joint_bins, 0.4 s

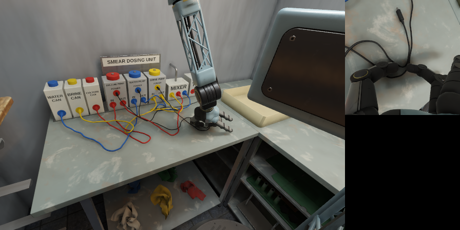R joints 0 79 -13 122 24 -33 115, 475 -221 815, 16 -44 -89, -76 -63 17, 17, tips 0 -21 157, 30 125 157, 0 19 160, -30 120 161. Torso joints 801. Camera 119 391 1332, 59 -58 -56, -67 -74 7

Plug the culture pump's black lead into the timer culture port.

128 125 128 131 128 128 127 30 128 128 128 128 128 128 128 128 128 128 131 125 128
